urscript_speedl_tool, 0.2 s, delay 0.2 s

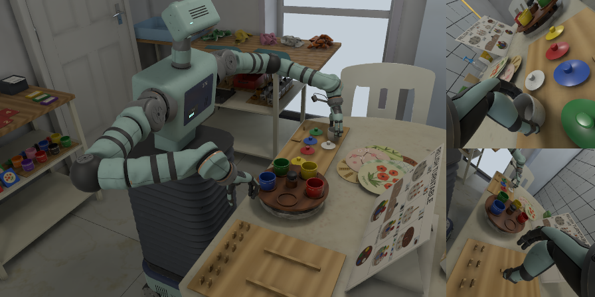R 4 696 837, 0 100 0, 86 0 51, 52, tips 13 7 105, 20 72 105, 5 72 105. L 418 847 1424, 0 100 0, -15 0 99, 48, tips 13 -3 105, 20 -64 105, 6 -64 105. Base. Camera 1637, -4 53 85, 100 7 0

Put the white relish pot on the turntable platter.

speedl(in_tool([0.000, 0.000, 0.000, 0.00, 0.00, 0.00]), a=5) # right
rq_move(91) # right
set_thumb([0.000, 0.000, 0.000]) # right
set_index([0.000, 0.000, 0.000]) # right
set_middle([0.000, 0.000, 0.000]) # right
speedl(in_tool([0.056, -0.067, -0.112, -0.02, -0.02, 0.13]), a=5) # left
rq_move(150) # left
set_thumb([0.000, 0.000, 0.000]) # left
set_index([0.000, 0.000, 0.000]) # left
set_middle([0.000, 0.000, 0.000]) # left
set_base([0.000, 0.000, 0.00])
